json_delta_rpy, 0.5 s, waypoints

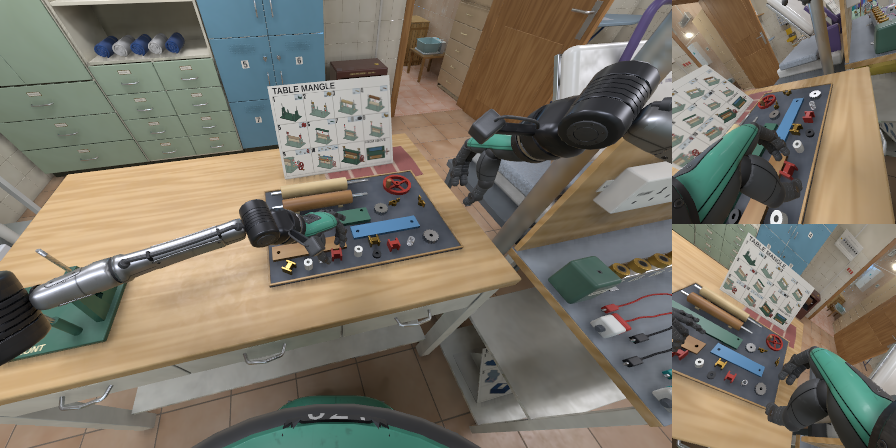R 453 -238 277, 0 1 -100, 100 9 0, 38, tips 20 20 125, 21 73 125, 4 73 125, -15 134 108, -39 124 85. L 444 6 95, -3 -25 -97, -80 59 -12, 37, tips 20 -20 124, 21 -72 125, 4 -73 125, -16 -134 108, -39 -123 85. Base. Head 0 46. Camera 103 0 580, 66 0 -75, 0 -100 0

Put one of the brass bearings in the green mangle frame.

{"right": {"position": {"x": -1.2, "y": -0.1, "z": 0.7}, "rotation": {"roll": 0.0, "pitch": -0.1, "yaw": 0.0}, "thumb": {"thumb_x": 0.0, "thumb_y": -0.1, "thumb_z": 0.0}, "index": {"index_x": 0.0, "index_y": -0.1, "index_z": 0.0}, "middle": {"middle_x": 0.0, "middle_y": -0.1, "middle_z": 0.0}, "ring": {"ring_x": 0.0, "ring_y": -0.7, "ring_z": 0.5}}, "left": {"position": {"x": -1.0, "y": -0.2, "z": 0.6}, "rotation": {"roll": 0.0, "pitch": -0.1, "yaw": 0.0}, "thumb": {"thumb_x": -0.1, "thumb_y": -0.2, "thumb_z": 0.2}, "middle": {"middle_x": 0.0, "middle_y": 0.2, "middle_z": -0.2}, "ring": {"ring_x": 0.1, "ring_y": 0.4, "ring_z": 0.3}}, "base": {"forward": 4.4, "left": 26.8, "turn_left": 12.2}}
